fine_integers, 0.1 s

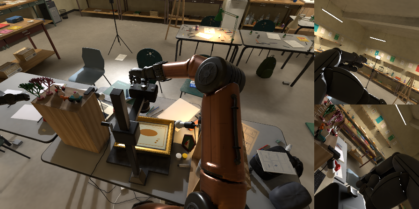R 675 -241 1410, 38 19 -91, 81 41 42, 0, tips 18 37 67, 15 40 105, 5 37 62, -8 34 56. L 371 87 1736, 46 -88 -10, -84 -39 -38, 81, tips 13 10 103, 18 -89 104, 3 -89 105, -11 -90 102. Camera 51 -40 1892, 61 -35 -71, -49 -87 0
67494,-24129,140957,15047,24382,5416,0,1774,3717,6746,1491,4040,10471,489,3683,6218,-836,3368,5559,37101,8703,173598,15046,-13710,17332,8060,1260,1026,10333,1776,-8897,10428,333,-8946,10526,-1057,-9014,10208

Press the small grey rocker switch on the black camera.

67434,-24078,140464,15044,24381,5421,0,1813,3735,6702,1493,4035,10470,484,3679,6300,-813,3332,5574,37093,8695,173601,15046,-13715,17335,8060,1260,1026,10333,1776,-8897,10428,333,-8946,10526,-1057,-9014,10208
